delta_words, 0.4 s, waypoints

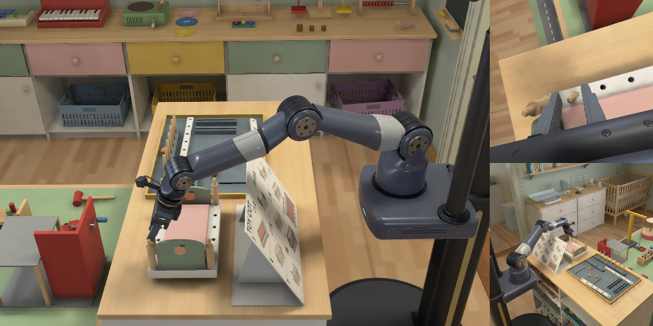R -279 1069 1181, -42 91 1, 1 0 100, 30. Base. Camera 1196, -1 58 81, 100 2 0

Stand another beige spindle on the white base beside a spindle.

R left 2 up 50 away 59 cw 1 B500500500
